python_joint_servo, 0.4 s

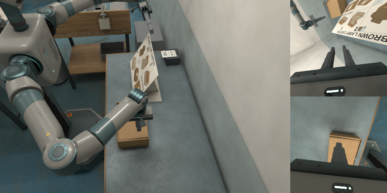R joints 87 61 -88 107 -91 90 -44, 570 -376 184, 0 0 -100, -100 0 0, 0. L joints 81 56 -73 87 -43 57 12, 698 221 360, 21 -88 -42, 21 46 -87, 30. Torso joints 720. Base. Camera 553 -829 1050, 6 60 -80, 100 -10 1
right.servo_j([1.526, 1.064, -1.539, 1.863, -1.593, 1.567, -0.773])
right.gripper.move(0.000)
left.servo_j([1.413, 0.985, -1.276, 1.514, -0.750, 0.998, 0.209])
left.gripper.move(0.030)
torso.move(0.720)
base.move(0.000, 0.000, 0.000)

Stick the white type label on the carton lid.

right.servo_j([1.525, 1.070, -1.538, 1.862, -1.593, 1.563, -0.778])
left.servo_j([1.417, 0.984, -1.279, 1.523, -0.755, 0.992, 0.219])
base.move(0.009, 0.030, -0.002)
